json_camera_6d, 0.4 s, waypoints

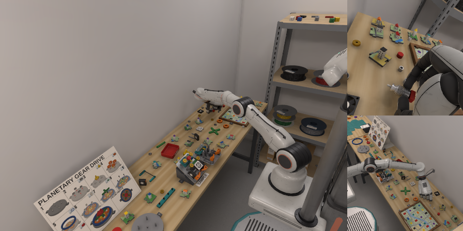R 324 -33 1817, 8 72 69, 86 -40 31, 6, tips 25 46 154, 25 84 156, 9 63 90, -14 59 80, -31 59 72. Base. Camera 1004, -8 -84 -54
{"arm": {"position": [0.324, -0.033, 1.817], "rotation": [-0.503, -0.571, 0.649, 0.860, -0.403, 0.312], "gripper": 0.006, "thumb": [0.025, 0.046, 0.154], "index": [0.025, 0.084, 0.156], "middle": [0.009, 0.063, 0.090], "ring": [-0.014, 0.059, 0.080], "little": [-0.031, 0.059, 0.072]}, "base": [0.000, 0.000, 0.000]}

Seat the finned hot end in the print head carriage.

{"arm": {"position": [0.322, -0.029, 1.803], "rotation": [-0.490, -0.573, 0.657, 0.867, -0.396, 0.301], "gripper": 0.000, "thumb": [0.025, 0.052, 0.152], "index": [0.026, 0.079, 0.154], "middle": [0.009, 0.063, 0.090], "ring": [-0.015, 0.061, 0.079], "little": [-0.030, 0.059, 0.072]}, "base": [0.000, 0.000, 0.000]}
